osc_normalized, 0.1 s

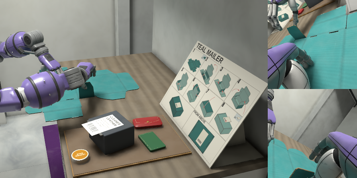R 624 -113 82, 26 53 -81, 36 73 59, 45, tips 15 16 125, 21 75 125, 4 76 125, -12 76 122. L 487 43 17, 1 0 -100, -63 78 -1, 79, tips 15 -1 125, 21 -94 125, 4 -95 125, -12 -94 122. Base. Camera 452 -1326 633, 27 86 -44, 95 -30 0

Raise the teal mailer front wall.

[-0.093, -0.006, -0.002, 0.013, -0.006, -0.078, 0.10, 0.000, 0.000, 0.000, 0.000, 0.000, 0.000, 0.000, 0.000, 0.000, 0.000, 0.000, 0.000, 0.024, 0.012, 0.022, 0.002, 0.004, -0.082, -0.65, 0.000, 0.000, 0.000, 0.000, 0.000, 0.000, 0.000, 0.000, 0.000, 0.000, 0.000, 0.000, 0.000, 0.000, 0.000]
